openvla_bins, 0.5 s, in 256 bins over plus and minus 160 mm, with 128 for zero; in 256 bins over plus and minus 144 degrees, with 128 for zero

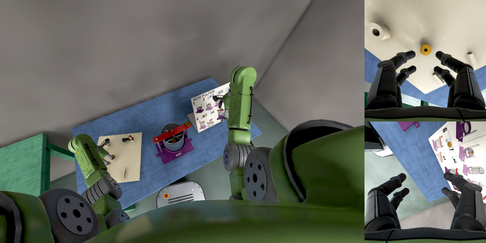R 236 -45 722, 0 51 86, 2 -86 51, 76, tips 18 -46 146, 18 46 146, -18 46 146, -18 -46 147. L -480 233 831, 0 51 86, 83 47 -28, 40, tips 19 28 147, 18 -28 147, -18 -28 147, -18 28 147. Base. Camera 896, 0 -51 -86

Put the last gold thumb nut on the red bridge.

128 128 128 128 128 128 155 128 128 128 128 128 128 128 128 128 128 128 128 128 141 150 128 128 128 82 128 128 128 128 128 128 128 128 128 128 128 128 128 128 128
